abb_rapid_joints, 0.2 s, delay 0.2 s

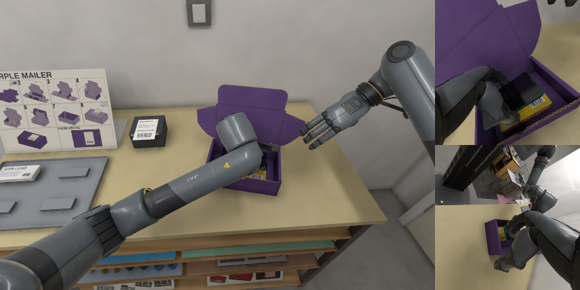R joints 52 44 -20 75 100 -105 -102, 617 -209 1035, 25 25 -94, -66 75 2, 75, tips 16 1 123, 28 92 125, 6 93 125, -17 92 121. L joints 37 20 -46 101 12 -86 57, 593 -2 939, 0 -5 -100, -100 3 0, 67, tips 17 -5 124, 27 -89 125, 6 -89 124, -16 -89 121. Torso joints 686. Base. Camera 131 12 1443, 70 11 -70, 15 -99 0
T_ROB_R: MoveAbsJ [52.0,43.6,-20.1,75.0,100.2,-105.3,-102.2], vmax, fine, tool0;
T_ROB_R: g_MoveTo 74.6;
T_ROB_R: Set_thumb [16.4,1.2,123.2];
T_ROB_R: Set_index [27.7,92.2,124.6];
T_ROB_R: Set_middle [5.6,92.6,124.6];
T_ROB_R: Set_ring [-16.7,92.2,120.9];
T_ROB_L: MoveAbsJ [37.0,19.6,-45.9,100.9,12.2,-85.6,57.2], vmax, fine, tool0;
T_ROB_L: g_MoveTo 67.4;
T_ROB_L: Set_thumb [16.5,-5.5,123.5];
T_ROB_L: Set_index [27.5,-89.5,124.9];
T_ROB_L: Set_middle [5.6,-89.3,124.3];
T_ROB_L: Set_ring [-16.4,-88.8,120.9];
Set_torso [685.5];
Set_base [0.0,0.0,0.0];

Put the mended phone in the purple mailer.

T_ROB_R: MoveAbsJ [51.9,43.6,-20.0,75.1,100.2,-105.3,-102.2], vmax, fine, tool0;
T_ROB_R: g_MoveTo 74.5;
T_ROB_R: Set_thumb [16.7,1.6,123.2];
T_ROB_R: Set_index [27.8,91.6,124.5];
T_ROB_R: Set_middle [5.6,92.3,124.6];
T_ROB_R: Set_ring [-16.5,92.4,120.9];
T_ROB_L: MoveAbsJ [33.6,19.1,-48.7,96.1,8.8,-78.4,58.5], vmax, fine, tool0;
T_ROB_L: g_MoveTo 52.5;
T_ROB_L: Set_thumb [17.2,-17.4,123.3];
T_ROB_L: Set_index [27.5,-83.1,125.0];
T_ROB_L: Set_middle [5.6,-84.7,123.8];
T_ROB_L: Set_ring [-16.2,-86.1,120.9];
